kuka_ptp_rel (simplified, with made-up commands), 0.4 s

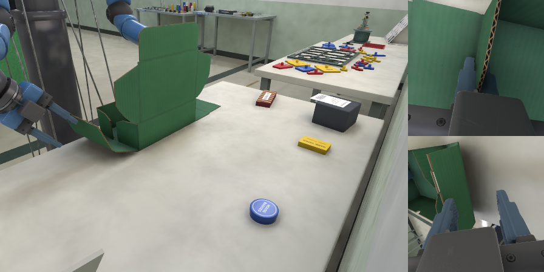R joints 32 5 86 39 -106 -25, 431 -278 100, 10 65 -76, 2 -76 -65, 52. L joints -18 -10 95 -7 -64 21, 434 129 20, 37 0 -93, 2 -100 1, 7. Torso joints 774. Base. Camera 1028 -570 408, -50 73 -47, 81 59 4

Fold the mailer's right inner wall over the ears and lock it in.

R: PTP_REL {A1 0.23, A2 6.65, A3 -22.15, A4 4.30, A5 3.44, A6 -8.19}
L: PTP_REL {A1 -0.03, A2 -0.04, A3 0.05, A4 -0.03, A5 0.01, A6 0.04}
L: GRIP(0.0)
